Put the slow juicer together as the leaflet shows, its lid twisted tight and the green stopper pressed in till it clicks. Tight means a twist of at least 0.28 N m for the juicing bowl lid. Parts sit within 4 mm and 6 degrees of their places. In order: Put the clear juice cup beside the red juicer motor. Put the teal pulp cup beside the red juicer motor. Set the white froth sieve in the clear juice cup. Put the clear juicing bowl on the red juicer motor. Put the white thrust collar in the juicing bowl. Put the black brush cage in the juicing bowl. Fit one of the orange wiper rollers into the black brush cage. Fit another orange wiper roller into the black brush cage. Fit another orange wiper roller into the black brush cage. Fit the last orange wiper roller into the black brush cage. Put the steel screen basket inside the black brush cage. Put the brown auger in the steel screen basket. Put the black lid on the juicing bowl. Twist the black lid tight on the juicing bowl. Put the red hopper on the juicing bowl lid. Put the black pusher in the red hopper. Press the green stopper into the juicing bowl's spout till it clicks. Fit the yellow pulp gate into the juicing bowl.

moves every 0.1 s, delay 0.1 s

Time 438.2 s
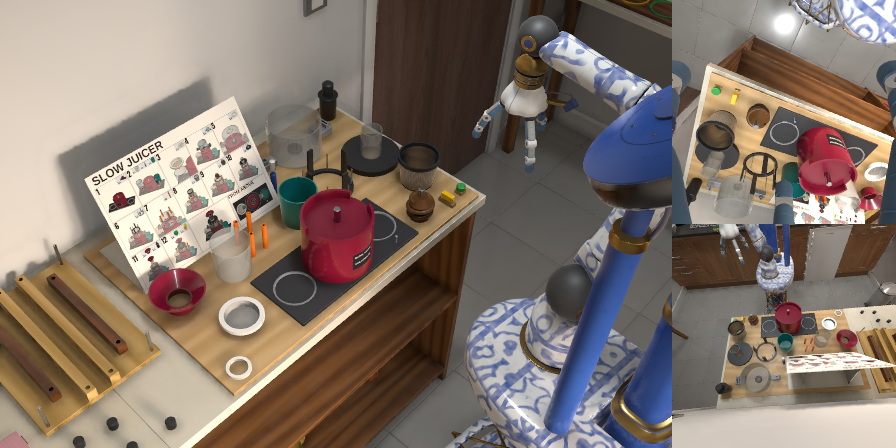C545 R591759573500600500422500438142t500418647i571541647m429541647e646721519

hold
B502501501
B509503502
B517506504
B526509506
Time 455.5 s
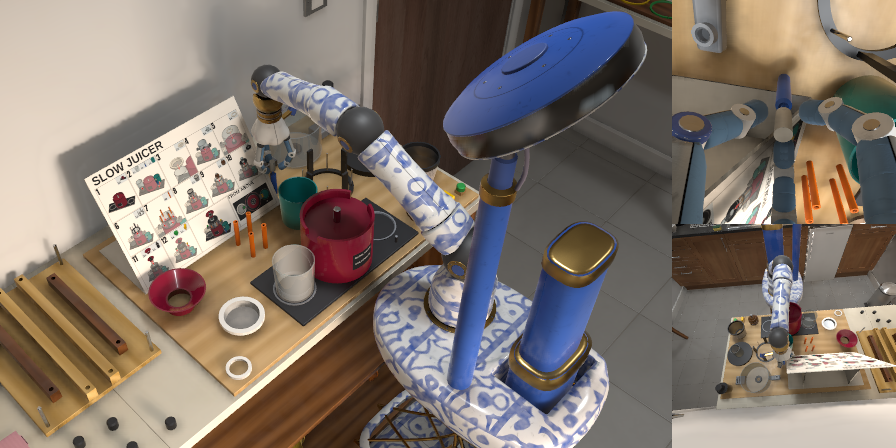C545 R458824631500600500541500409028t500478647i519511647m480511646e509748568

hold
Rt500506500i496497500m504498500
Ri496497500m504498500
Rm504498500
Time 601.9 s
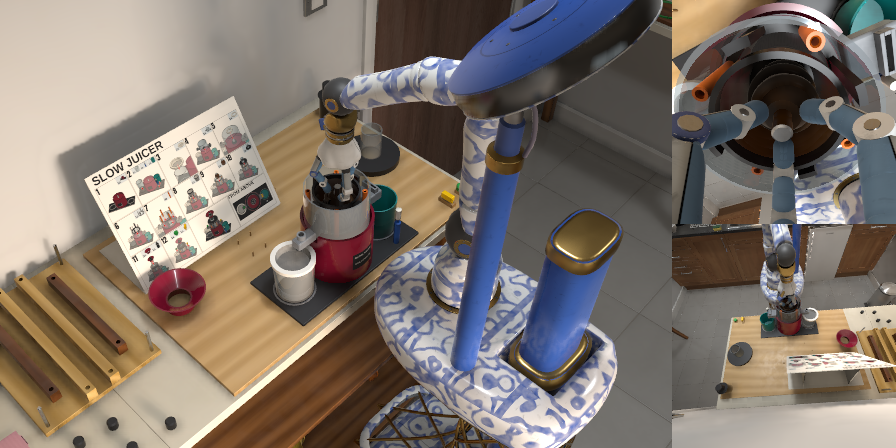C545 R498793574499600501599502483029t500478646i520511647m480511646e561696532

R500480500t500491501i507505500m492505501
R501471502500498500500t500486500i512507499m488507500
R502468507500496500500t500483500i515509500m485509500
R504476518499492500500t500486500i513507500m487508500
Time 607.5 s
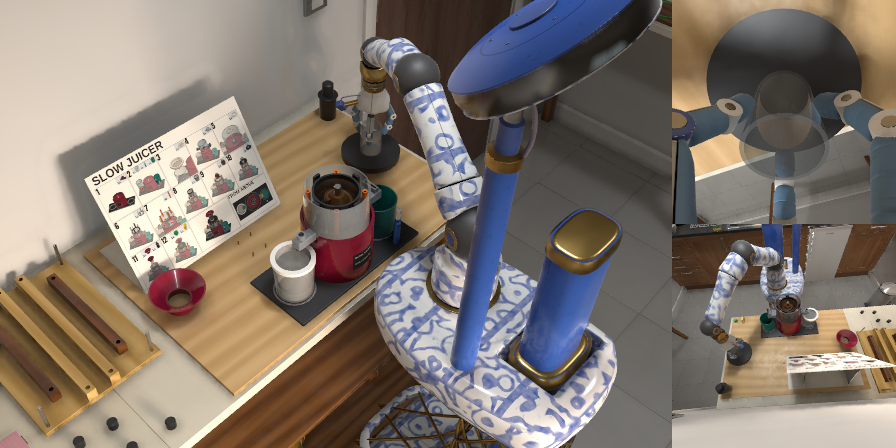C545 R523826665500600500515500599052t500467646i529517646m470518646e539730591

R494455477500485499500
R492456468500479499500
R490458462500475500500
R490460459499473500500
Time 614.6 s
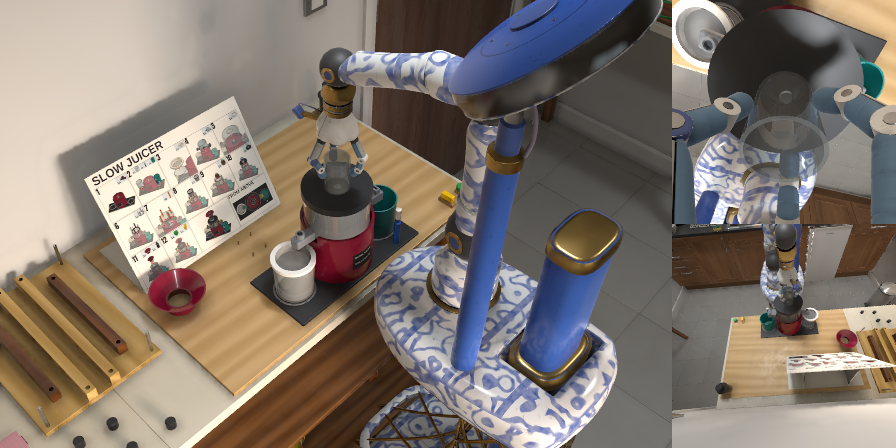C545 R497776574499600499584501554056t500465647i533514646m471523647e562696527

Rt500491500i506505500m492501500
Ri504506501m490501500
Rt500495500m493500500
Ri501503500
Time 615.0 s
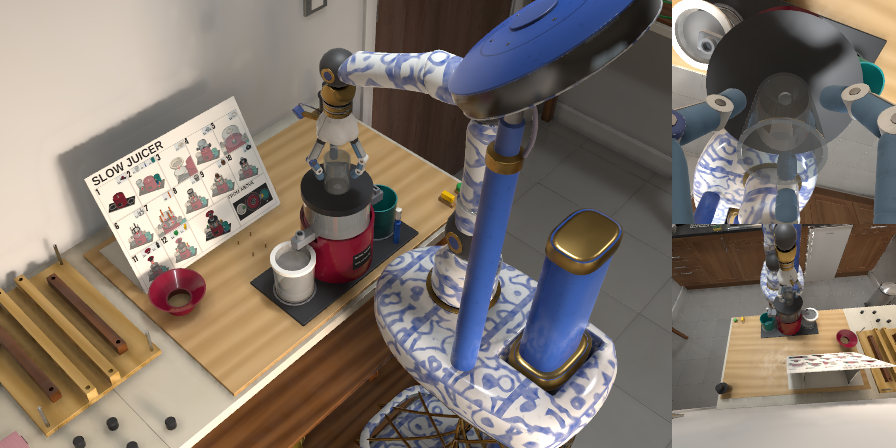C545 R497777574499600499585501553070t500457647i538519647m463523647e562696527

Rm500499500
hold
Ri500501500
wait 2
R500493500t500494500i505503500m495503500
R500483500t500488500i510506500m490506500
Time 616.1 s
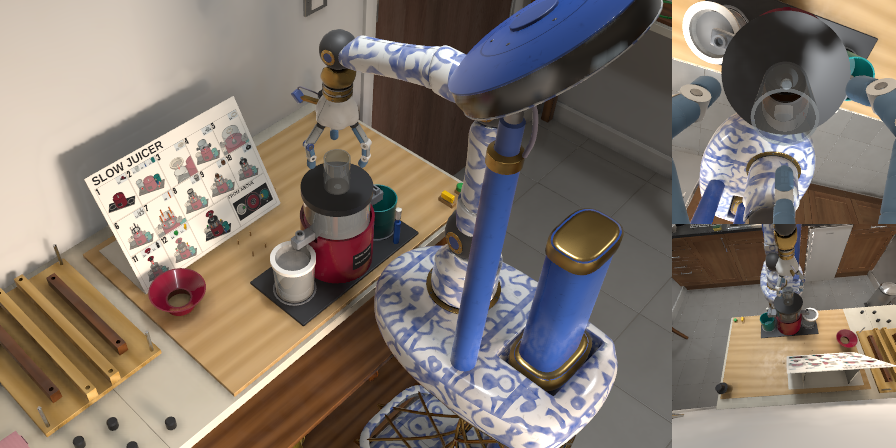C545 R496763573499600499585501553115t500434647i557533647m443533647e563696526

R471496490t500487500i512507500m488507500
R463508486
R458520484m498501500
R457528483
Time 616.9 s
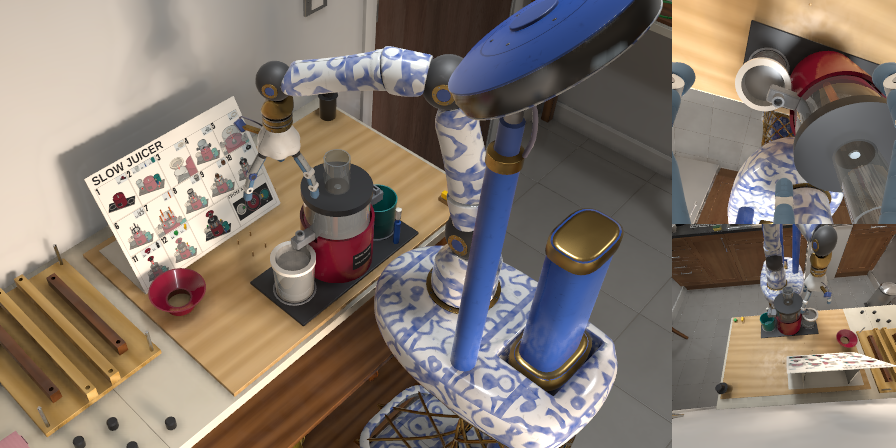C545 R463780562500600499585500553142t500421647i568539647m432539647e541701544

R459537484e461519519
R458538484e460522517
R458538484
R458537483501500501500
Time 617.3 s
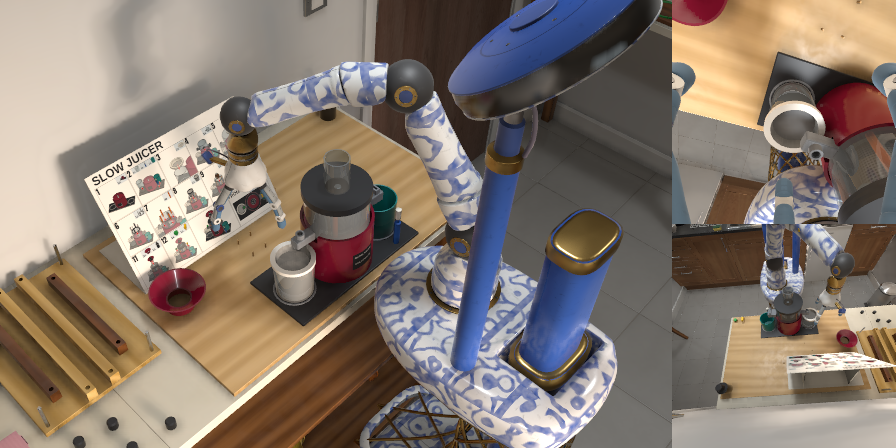C545 R446796555500600499585500553142t500421647i568539647m432539647e524710551

R458537484
R458538484
R458538484500500501500
R458538484
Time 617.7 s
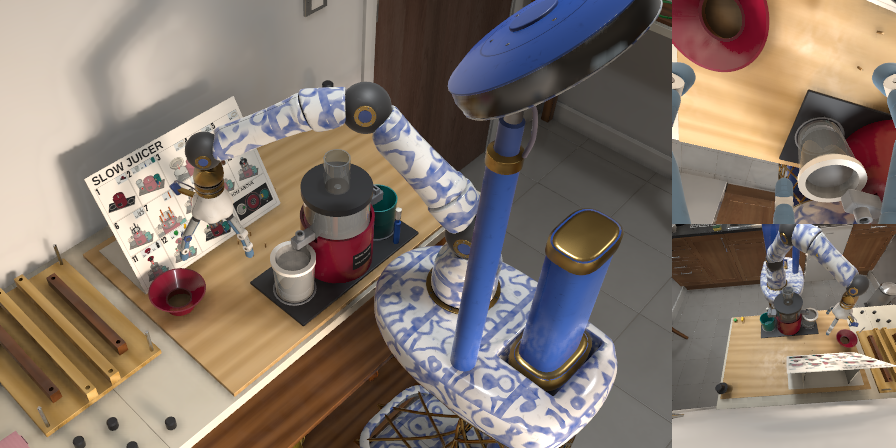C545 R428811549500600500585500553142t500421647i568540647m432539647e505725550

R458538485
R459537484
R465532487
R473524490
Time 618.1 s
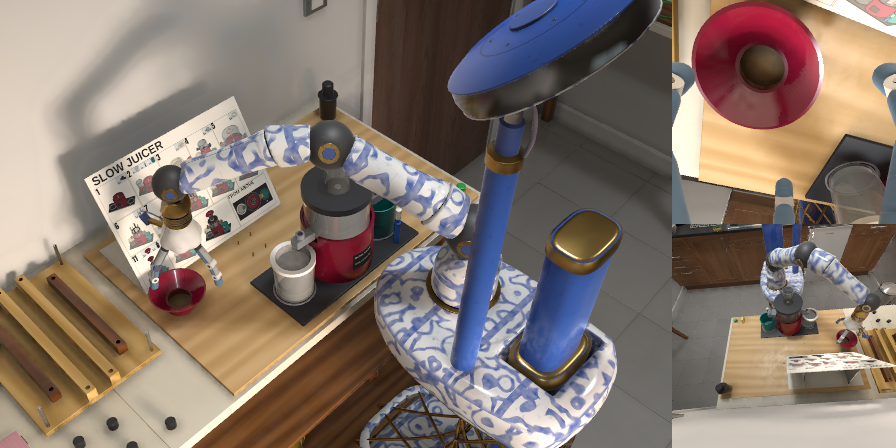C545 R411826542501600500585500553142t500421647i568540647m432539647e490744545

R484514495
hold
R498500500
hold
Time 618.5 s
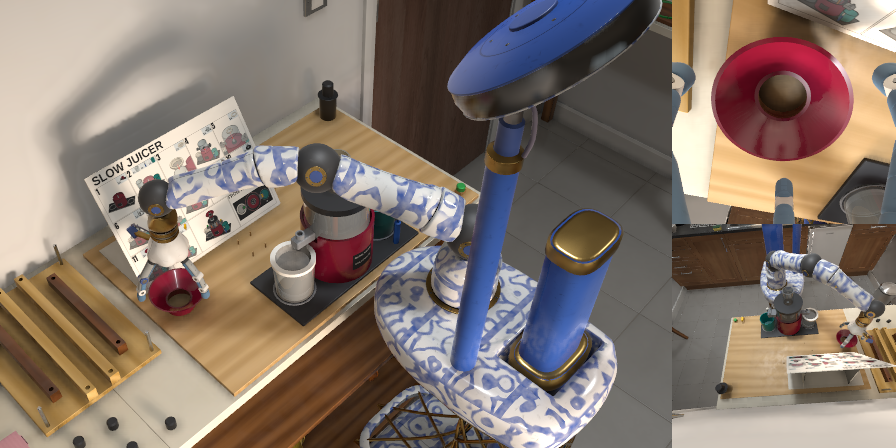C545 R407830541500600500585500553142t500421647i568540647m432539647e487751543

R500500500
hold
hold
R501503500
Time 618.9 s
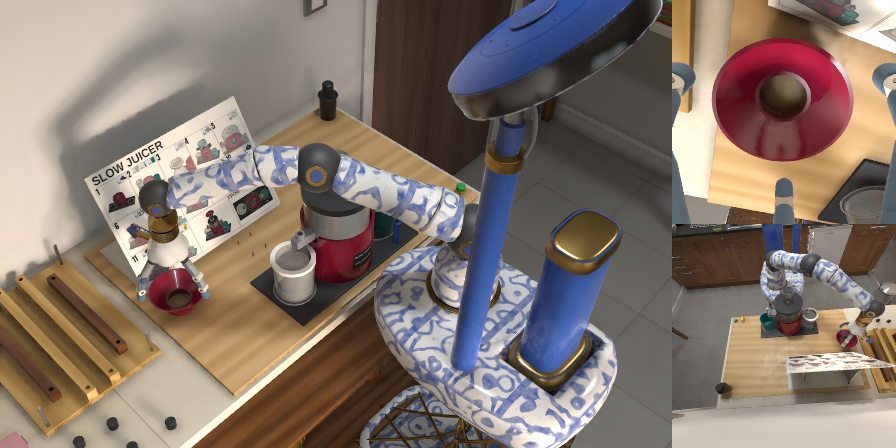C545 R407830541499600500585501553142t500421647i568540647m432539647e487750543

R502509499500498499500
R502516498
R501521499500499500500
R501517500e498507505
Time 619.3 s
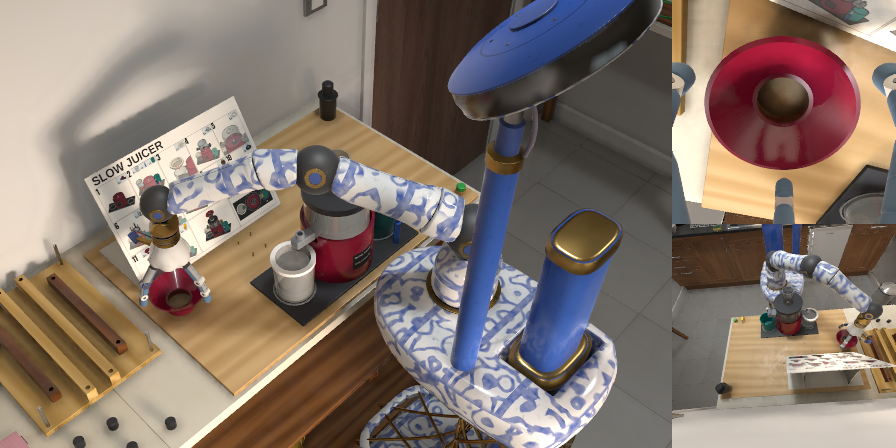C545 R408836541500600500584500555142t500421647i568540647m432539647e486753543

R501508500
R500501500
hold
hold
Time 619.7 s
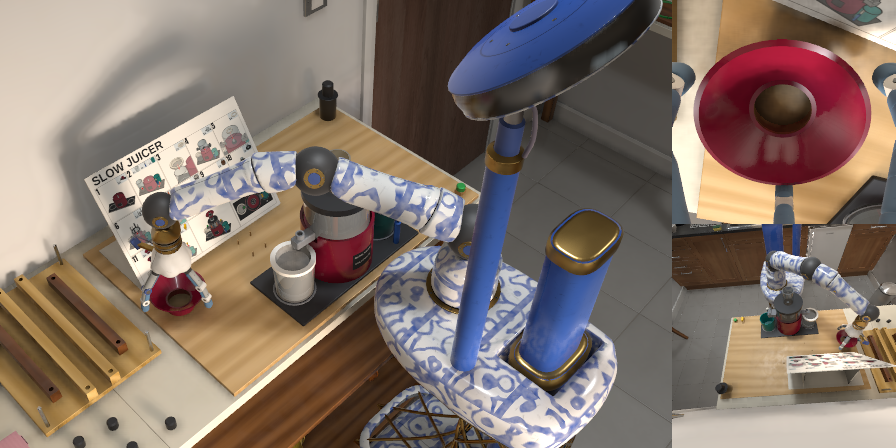C545 R408838541500600500584500555142t500421647i568540647m432539647e486754544

Rt500505500i496498500m504498500
hold
Ri497498500m503498500
Rt500502500i497498500m503498500
Rt500502500i497498500m503498500
Rt500503500m503498500
Rt500503499i497498499m503498499
Rt500503499i497498499m503498499
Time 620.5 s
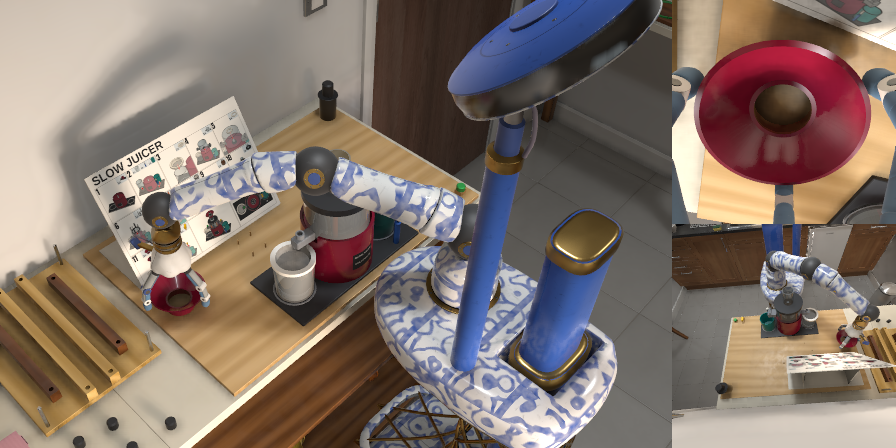C545 R408838541500600500584500555123t500430647i560535647m440535647e486754544

Rt500503500i497498500m503498500
Rt500499500i499500500m501499500
Rt500503501i495497501m506497501
Rt500507502i490494502m510494502
Rt500511502i487492502m513492502
hold
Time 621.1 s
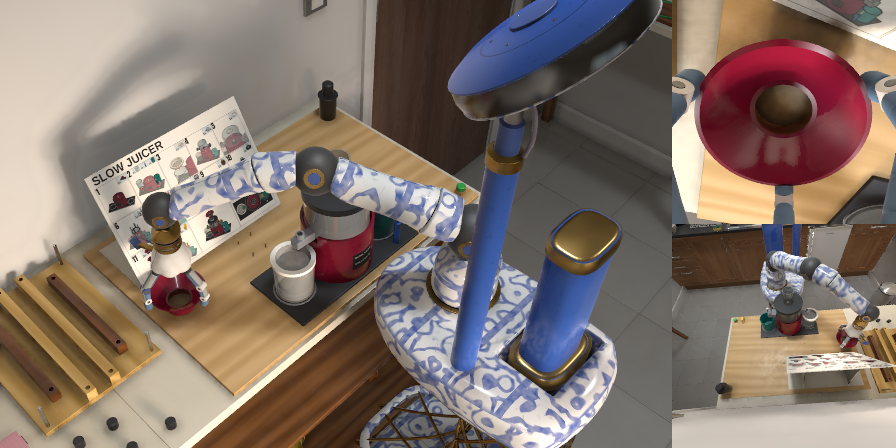C545 R408838541500600500584500555118t500431647i557533647m443533647e486754544

hold
R500490500
R501479500t500509501
R506466502
R513458505
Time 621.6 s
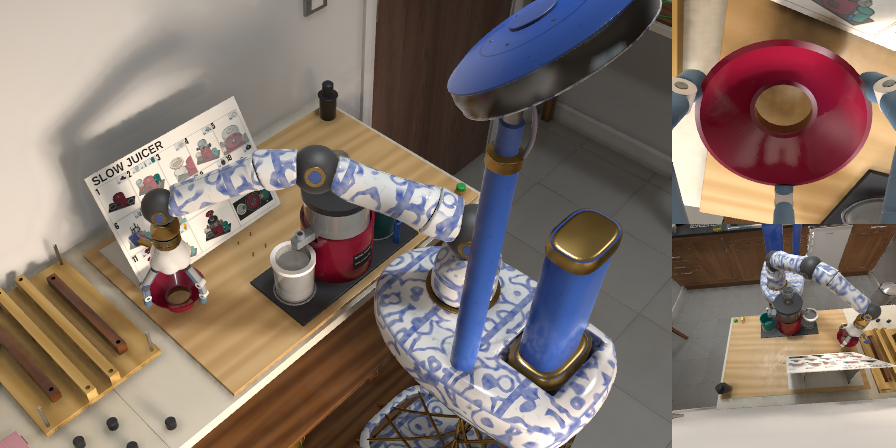C545 R408832541500600500584500555118t500431647i557533647m443533647e488749544

R522456509
R530458512
R535460514
R538461515
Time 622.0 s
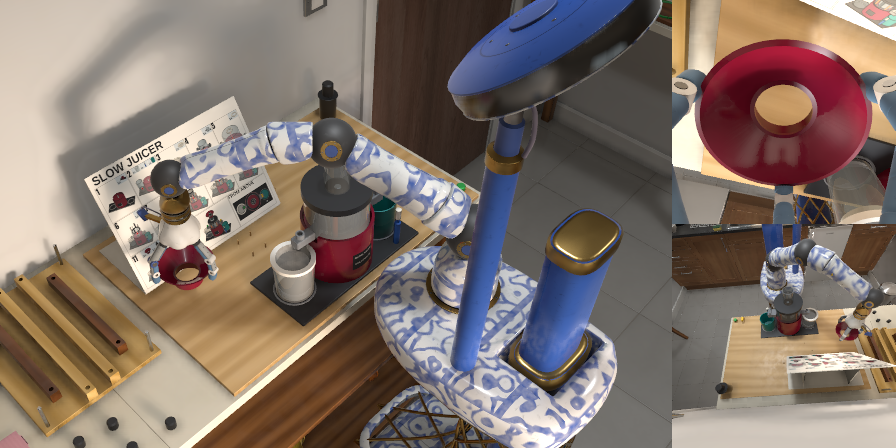C545 R418815545499600500584501555118t500431647i557533647m443533647e499731548

R539462515
R539462515e538466508
R538462515
R538462515
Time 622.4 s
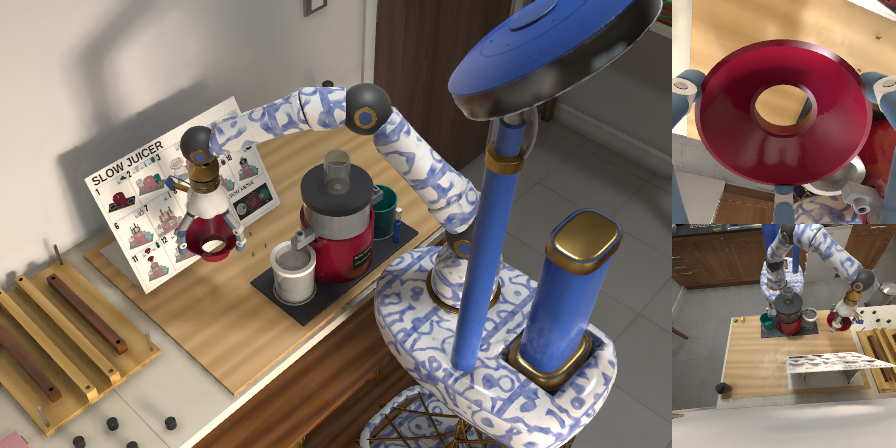C545 R434799550499600500584501555118t500431647i557533647m443533647e516715550

R539461515i490492501m511492501
R539461515
R539462516
R538462515
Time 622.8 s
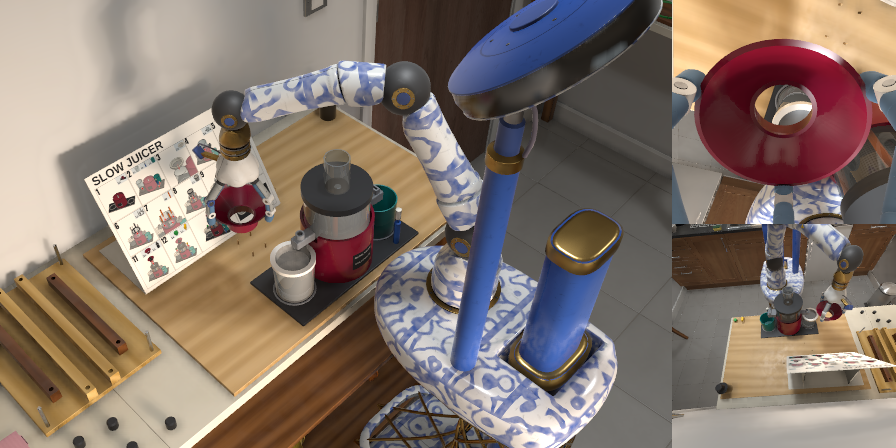C545 R451783556499600500584501555118t500430647i557532647m443532647e533705547

R538462515
R538462515
R539462516
R538462516
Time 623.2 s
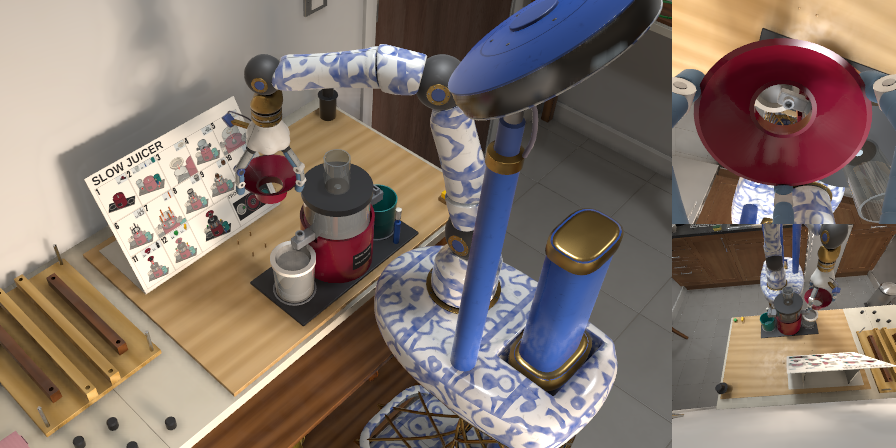C545 R469765563499600500584501555116t500431647i557531647m444532647e547699540

R539464516
R540468517
R543480517m508493501
R544492518
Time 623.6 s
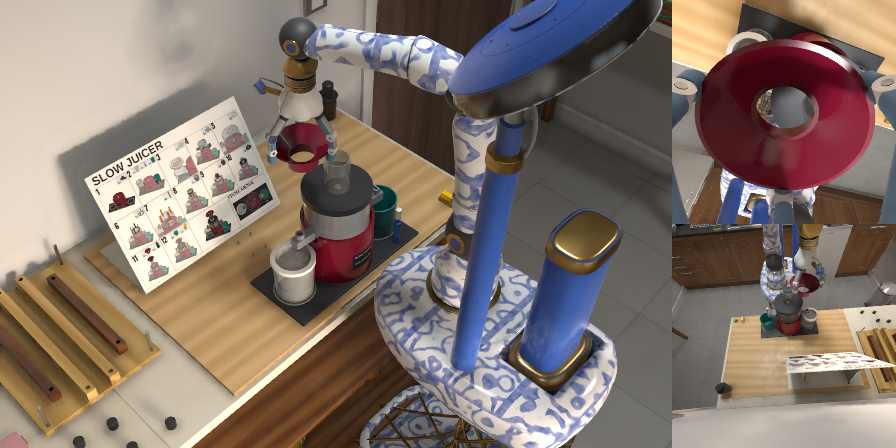C545 R484753569499600500584501555116t500430647i557531647m444531647e558697531

R536502515
R525506510
R512505505
R504502502
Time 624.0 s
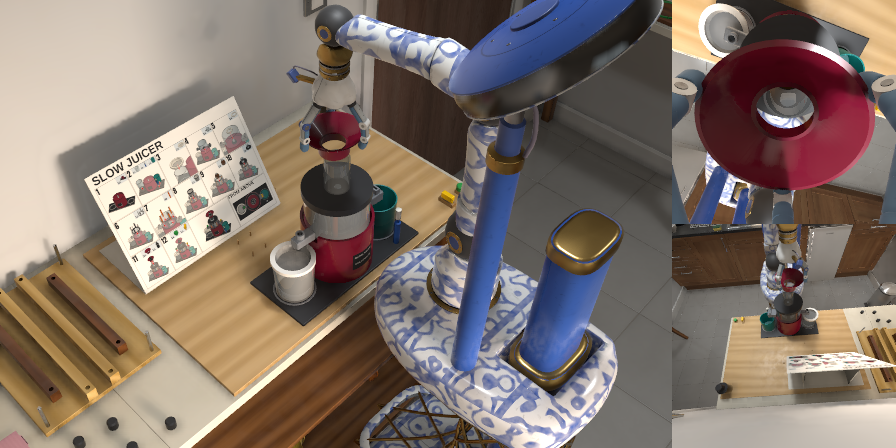C545 R497754573500600499584501555116t500430647i556531647m444531647e563696525

hold
hold
R501506500499500503500
R501511500498500505500
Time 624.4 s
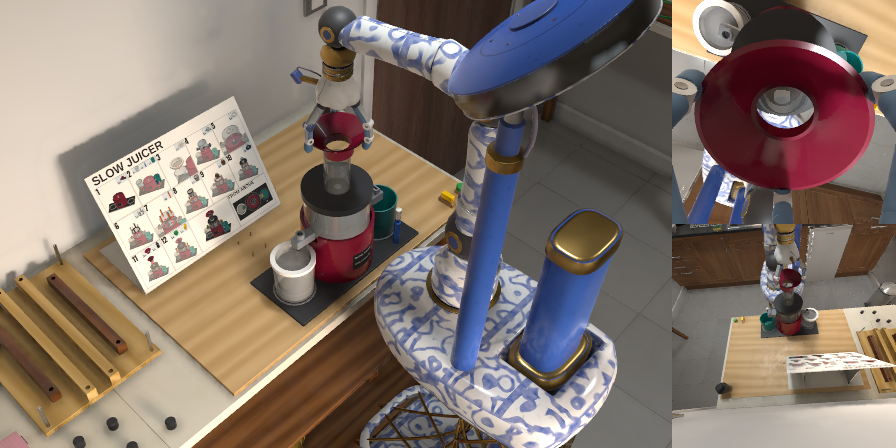C545 R498754574500600499584501555116t500430647i556531647m444531647e563696525

R501513500
R500512500
R500511500
R500510500
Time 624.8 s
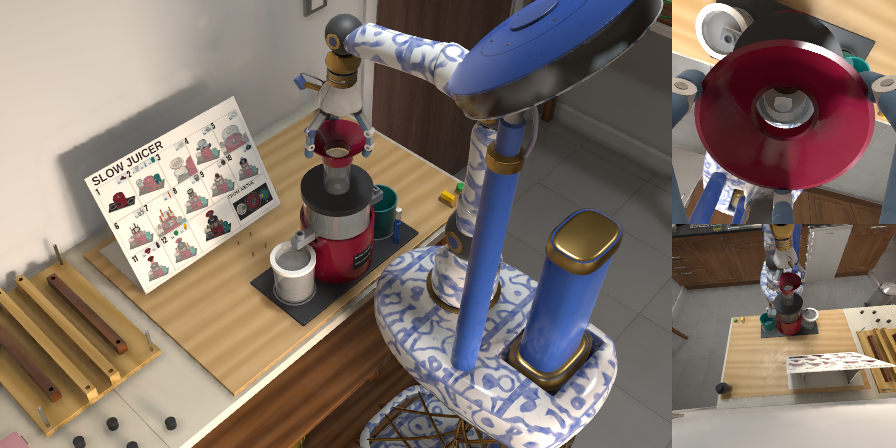C545 R498760574496600498584505555116t500430647i556531647m444531647e564696524

R500509500500500501500
R500508500
R500505500
hold
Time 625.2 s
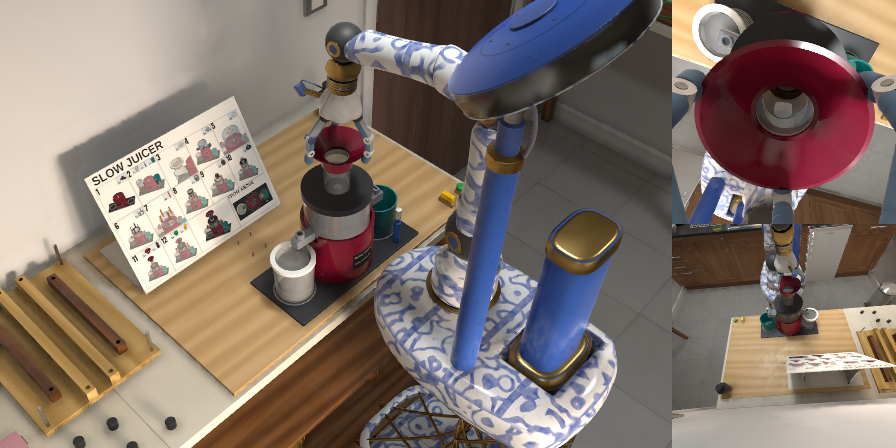C545 R498764574495600498583506555116t500430647i556531647m444531647e564696524

Ri492493501
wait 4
R501501500
Rm508493501
hold
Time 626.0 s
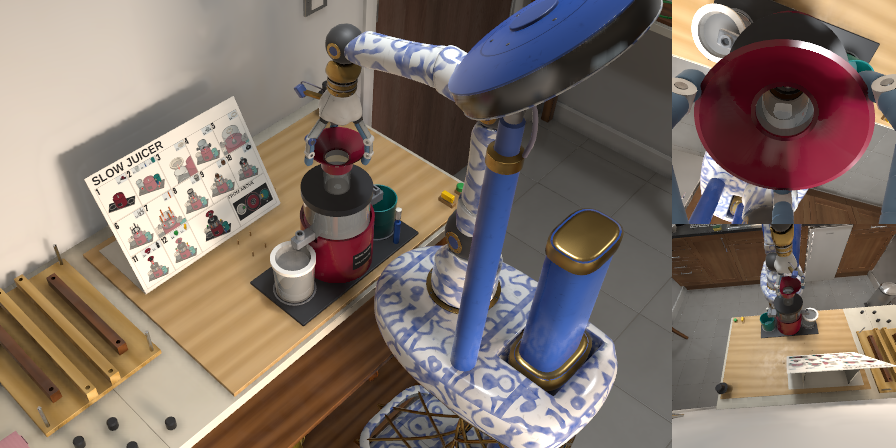C545 R498764574495600498583506555116t500430647i556530647m444531647e564696524

hold
Rt500505501i496497501m504496501
Rt500501500i500500501m501500500
Rt500499500i501500500m499501500
Rt500499500i501501500m499501500
Rt500498500i501501500m498501500
Rt500498500i502501500m498501500
Rt500493500i508505500m492505500
Rt500495500i508506500m492506500
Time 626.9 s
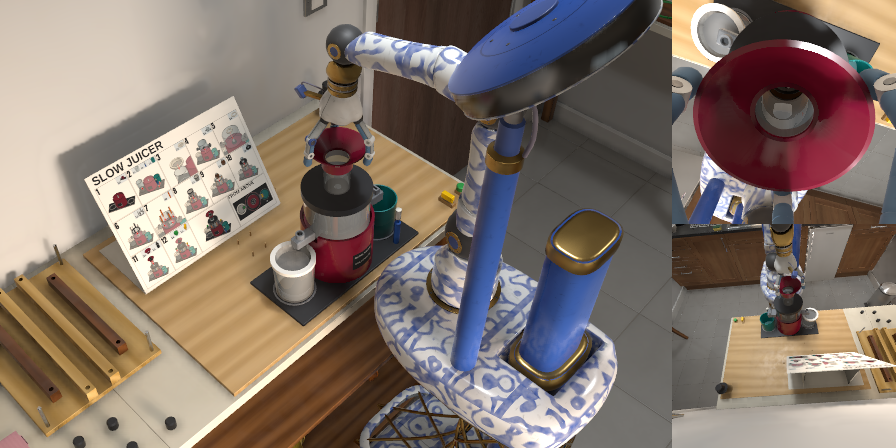C545 R498764574495600498583506555127t500425646i561533647m439534646e564696524

Rt500498500
hold
Ri500501500
hold
R500494500
R500484500
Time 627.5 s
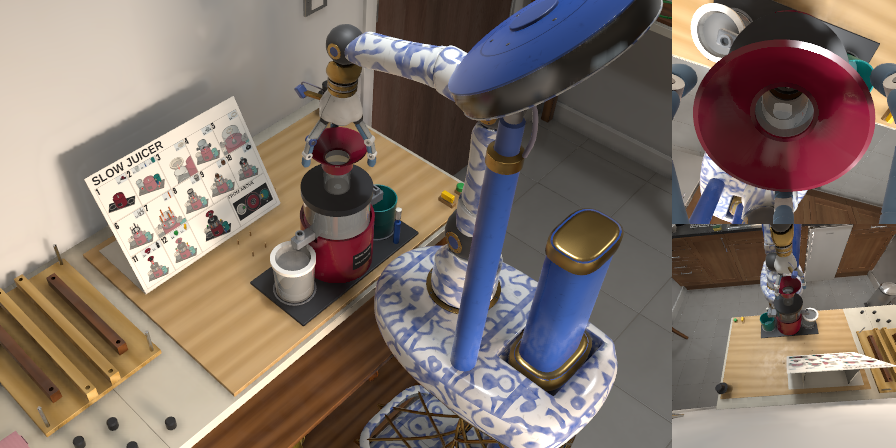C545 R498764574495600498583505555139t500423646i567538647m433538646e564696524

R500482500
R500490500
hold
hold
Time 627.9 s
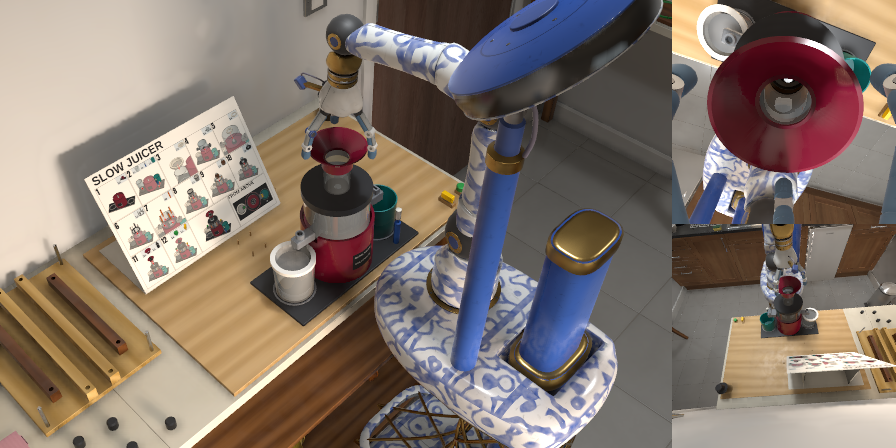C545 R498759574495600498583506555139t500423646i567539647m433538646e564696524

R500494500
R500488500
R500485500
R500486500
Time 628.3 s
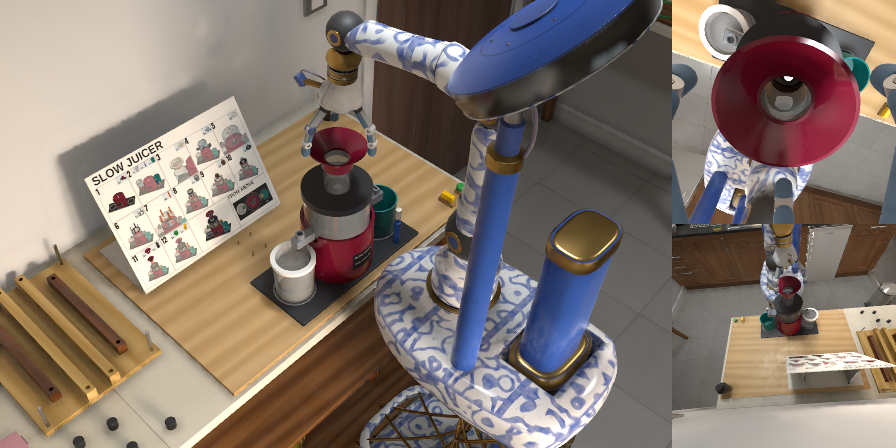C545 R498755574495600498583506555139t500423646i567539647m433538646e564696524

R500491500
hold
hold
hold
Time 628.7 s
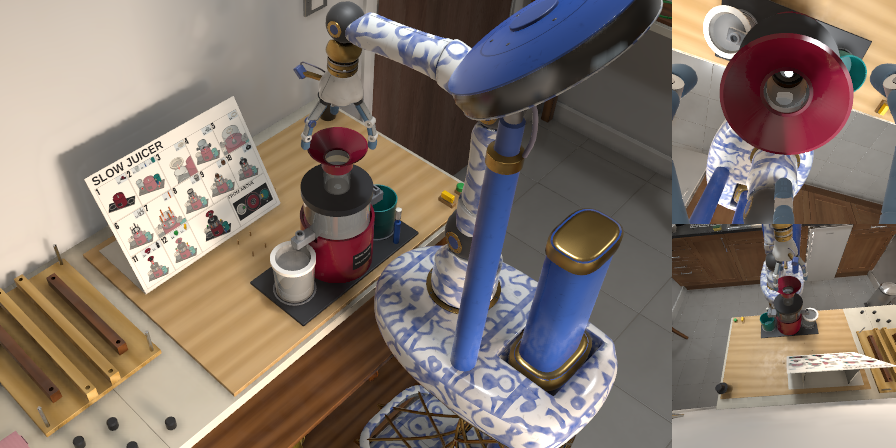C545 R498752574495600498584506555139t500423646i567539647m433538646e564696524

B500497500
B499487500
R501500501 B499474500
B499463500
B499456501
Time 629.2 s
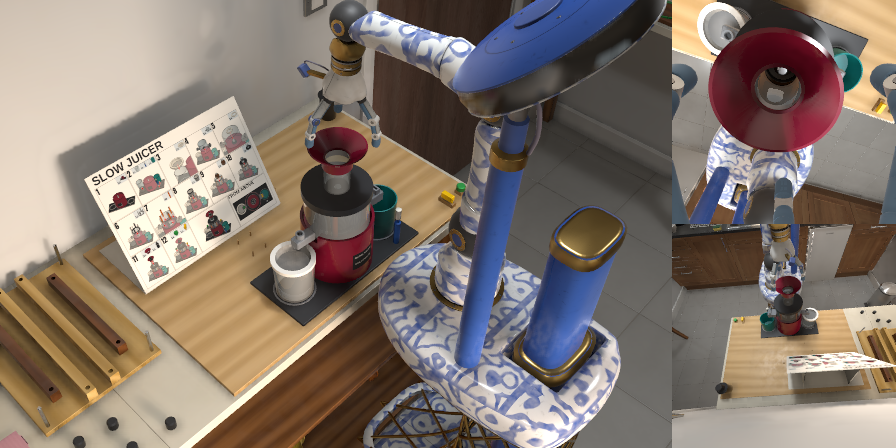C545 R503752578495600498584505555139t500423646i567539647m433538646e571696530

B498455501
B498458501
B499466500
B499478500
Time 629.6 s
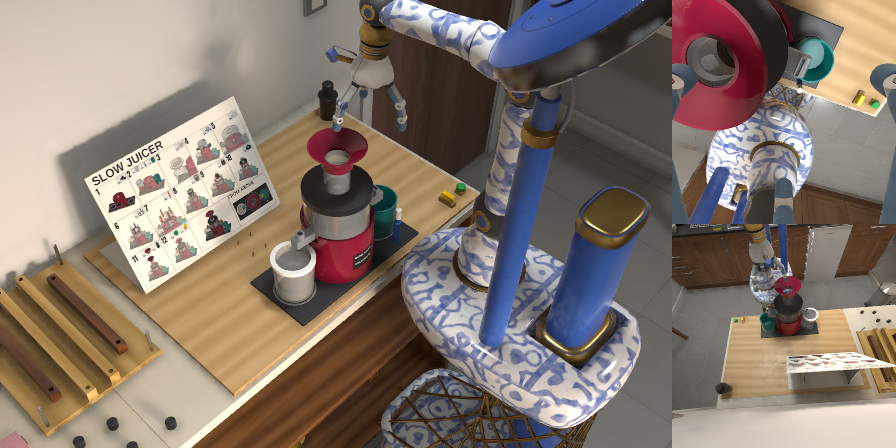C545 R517752591495600498583506555139t500423646i567539647m433538646e584696542

R498500499
hold
hold
hold
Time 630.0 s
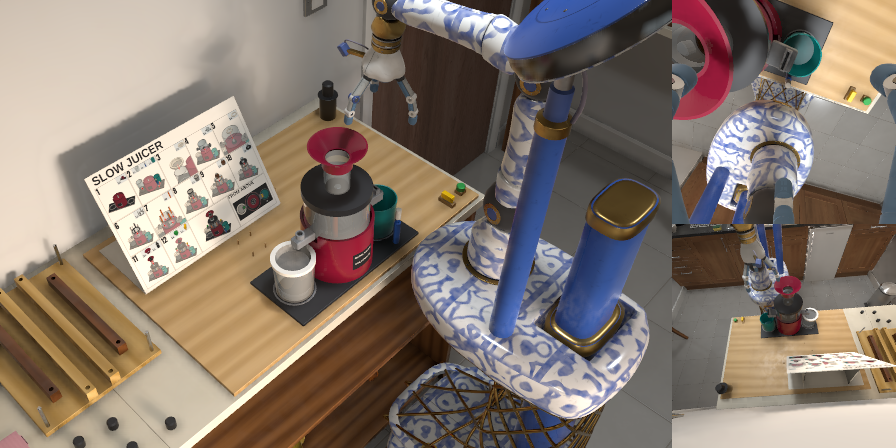C545 R519752593495600498583506555139t500423646i567539647m433538646e586696543

hold
hold
hold
hold
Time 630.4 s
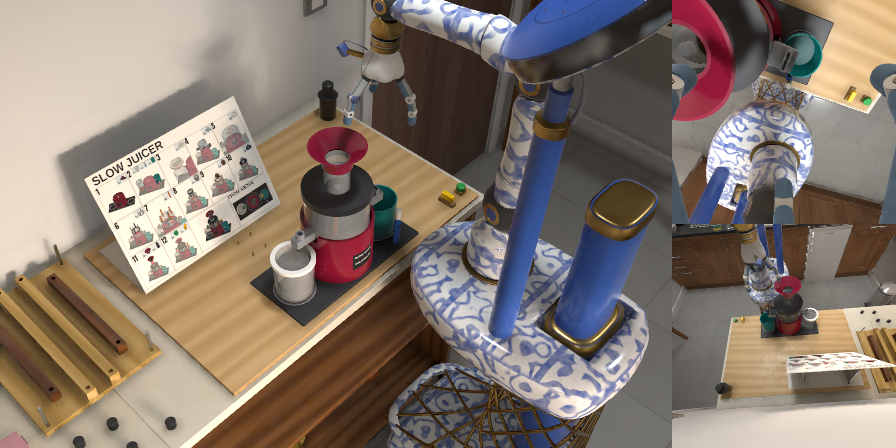C545 R519752593495600498583505555139t500423646i567539647m433538646e586696543

R498503509501499500500t500504500i497499500m504498500
R496508518502498501500t500510500i493496500m509495500
R493514531503496501500t500512500i490494500m511494500
R491518541504495502500t500509500i491494500m511494500
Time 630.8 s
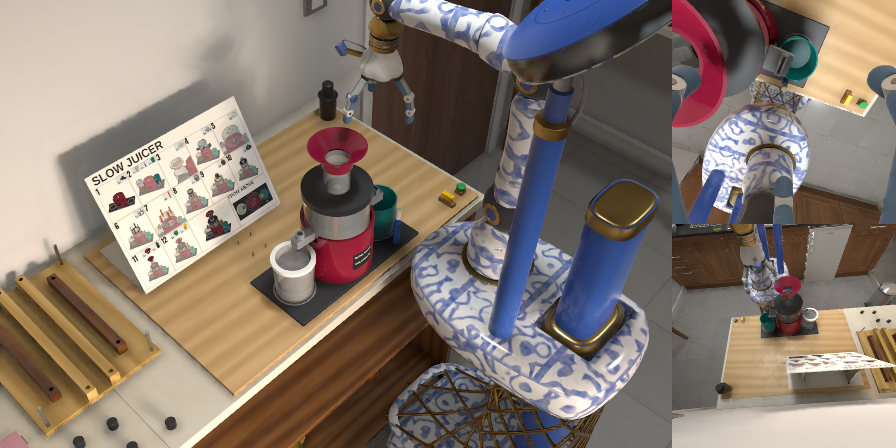C545 R518755598494600499582505557125t500430646i562536647m439535646e583696547

R489522546505494502500t500506500i491494499m511494500
R489523547506494502500t500504500i490495500m511494500
R490524547506494502500t500505500i490494500m511494500
R490524547506494502500t500507500i489494500m511494500
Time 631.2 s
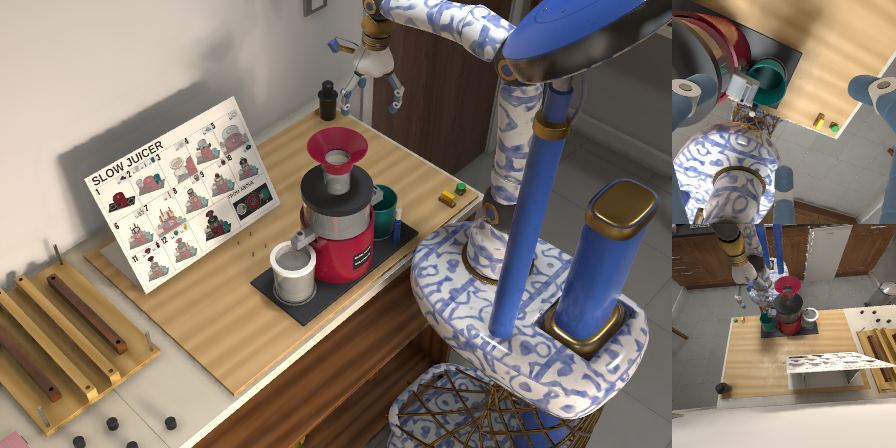C545 R514764617492600505577503564100t500438647i550529647m452527646e577698559

R490524548506494502500t500508500i490494500m511494500
R489524547507494502500t500509500i490494500m510494500
R489524547507494502500t500509500i490494500m504497500
R490523547506494502500t500508500i496498500m504497500
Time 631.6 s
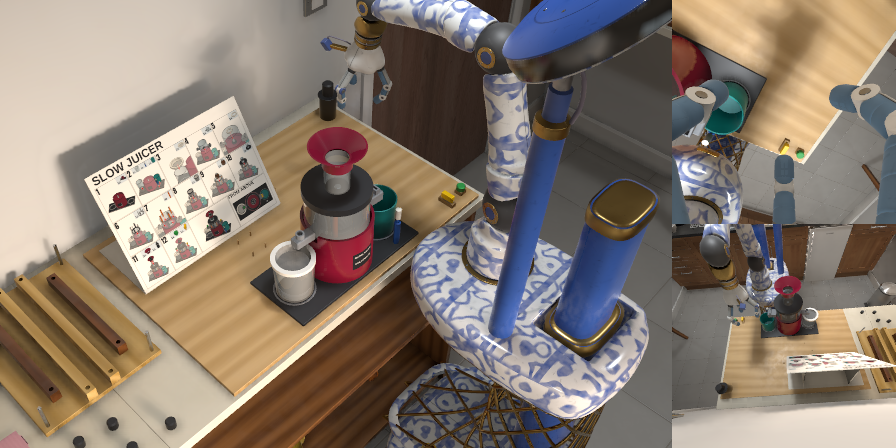C545 R510774637490599512571499570075t500448647i538522647m465521646e570701572

R490524548506494502500t500511500i495498500m503498500
R489524547507495502500t500508500i499500500m501500500
R489524547507495502500t500503500i493496499m505497499
R489524547507494502500t500501500i498499500m501499500
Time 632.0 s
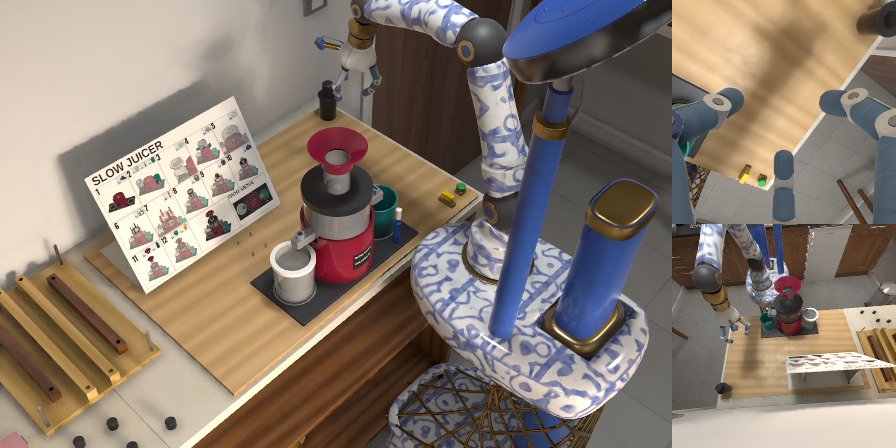C545 R506784657487597519565494576062t500459647i533520647m467519646e564708585

R490524548507494501500t500501500
R490524547507494501500t500506499i496498499m504498499
R489524547506494501500t500502500i501500500m500501500
R489524547507494501500t500501500i499499500m502499500
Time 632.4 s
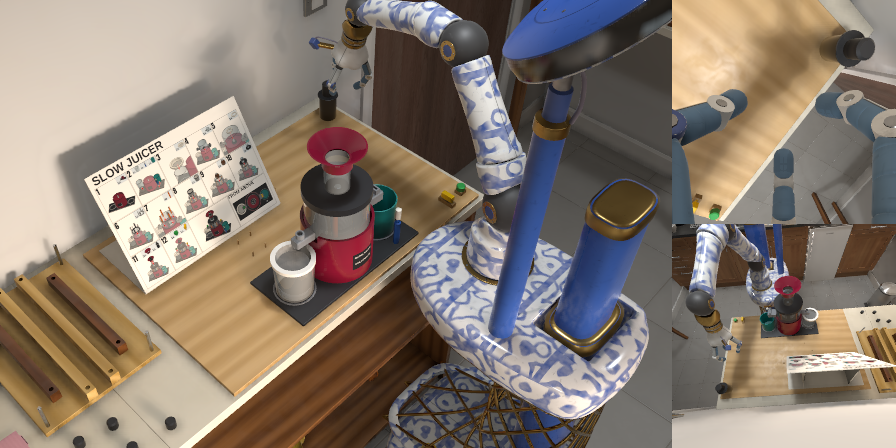C545 R502795677484595525558489580055t500462646i529517646m470517646e558720599

R489524547507495501500t500501501i502501501m498501501
R489523547507495501500t500501500
R489523547507494501500
R490523545507494501500
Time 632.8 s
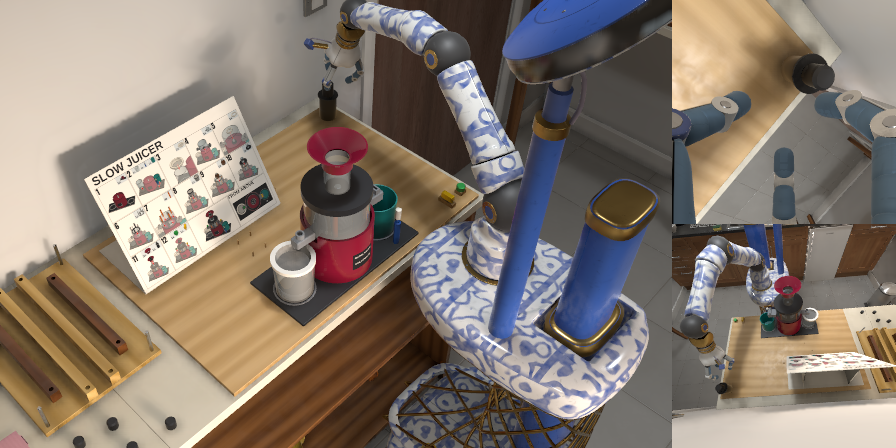C545 R498805697482593531552482583056t500463647i531518647m469518647e553736611

R492518535506496501500
R494512525504498500500
R496505513
hold
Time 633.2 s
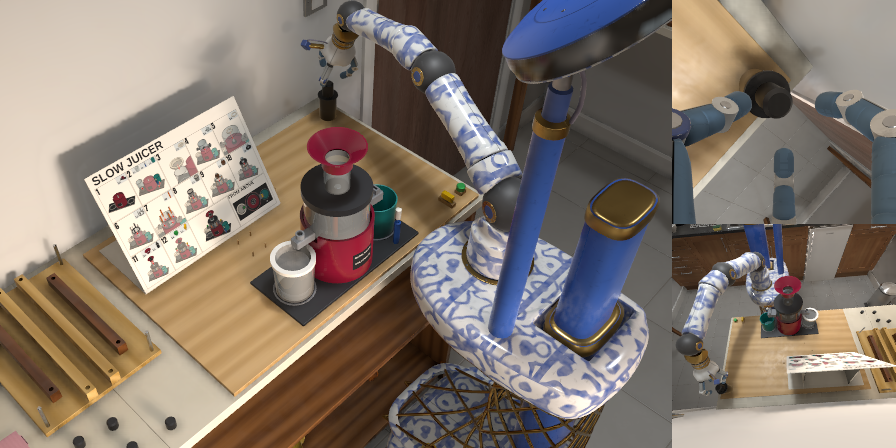C545 R496812710480591536548477585056t500463646i531518647m469518647e549752618

hold
hold
hold
R499506500501499501500
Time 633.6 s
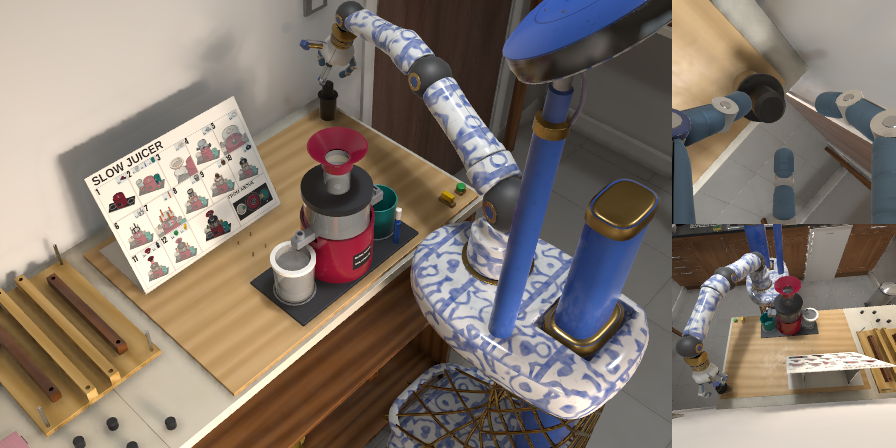C545 R495812711480591536548477585056t500463646i531518647m469518647e549752618

R498512500
R498517500
R499519500
R500520500
